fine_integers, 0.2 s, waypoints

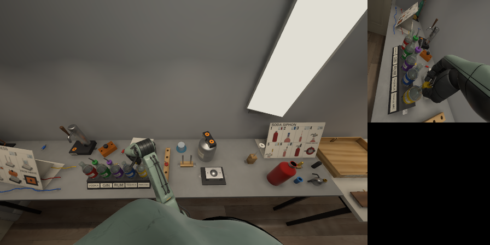R 101 532 260, 0 0 -100, -25 97 0, 18, tips 20 38 148, 27 76 150, 5 75 150, -16 70 145. Base. Head 51 46. Camera 81 64 982, 44 54 -72, 78 -63 0
10099,53155,25953,-3920,31159,27,1839,1969,3800,14787,2705,7610,15012,472,7489,14995,-1583,7028,14547,0,0,0,8876,8069

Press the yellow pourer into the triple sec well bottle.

10037,53094,25489,-3920,31152,40,398,2019,4500,14587,2705,7110,14862,522,7189,14895,-1585,7022,14550,2,-1,5,8895,8069
